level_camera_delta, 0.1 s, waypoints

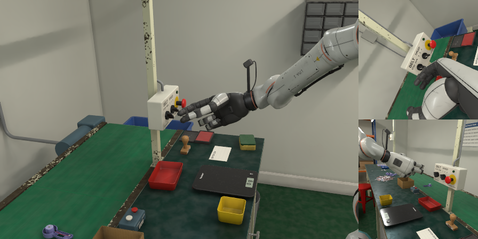R 15 425 1028, -91 22 -34, -24 36 90, 61, tips 22 25 177, 33 108 178, 9 108 178, -14 57 94, -30 55 84. Camera 1464, -1 39 92, 100 3 0

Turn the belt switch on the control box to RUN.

R503509519486515504501t500499500i500500500m500500500r500500501l500500499
